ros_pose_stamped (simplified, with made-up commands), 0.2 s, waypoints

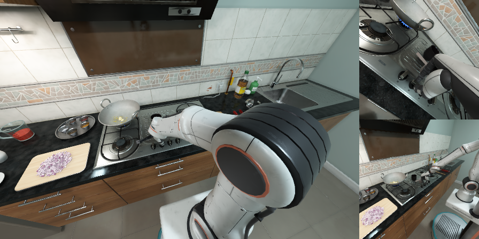R 523 111 44, -1 -13 -99, 100 8 -2, 0, tips 19 54 176, 23 83 179, 9 64 89, -15 61 80, -31 59 73. Base. Head -16 42. Camera 21 133 679, 71 -21 -67, -28 -96 0
pose: {position: {x: 0.5226, y: 0.1109, z: 0.0440}, orientation: {x: 0.676, y: 0.734, z: -0.051, w: 0.038}}
gripper: {position: 0.0000}
thumb: {thumb_x: 0.0195, thumb_y: 0.0537, thumb_z: 0.1757}
index: {index_x: 0.0225, index_y: 0.0834, index_z: 0.1790}
middle: {middle_x: 0.0094, middle_y: 0.0644, middle_z: 0.0893}
ring: {ring_x: -0.0146, ring_y: 0.0607, ring_z: 0.0795}
little: {little_x: -0.0310, little_y: 0.0594, little_z: 0.0725}
base: {forward: 0.0000, left: 0.0000, turn_left: 0.000}
head: {pan: -0.283, tilt: 0.731}

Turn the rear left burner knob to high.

pose: {position: {x: 0.5210, y: 0.1119, z: 0.0424}, orientation: {x: 0.675, y: 0.735, z: -0.052, w: 0.036}}
gripper: {position: 0.0007}
thumb: {thumb_x: 0.0205, thumb_y: 0.0517, thumb_z: 0.1757}
index: {index_x: 0.0225, index_y: 0.0844, index_z: 0.1790}
middle: {middle_x: 0.0093, middle_y: 0.0644, middle_z: 0.0892}
ring: {ring_x: -0.0142, ring_y: 0.0605, ring_z: 0.0795}
little: {little_x: -0.0303, little_y: 0.0593, little_z: 0.0726}
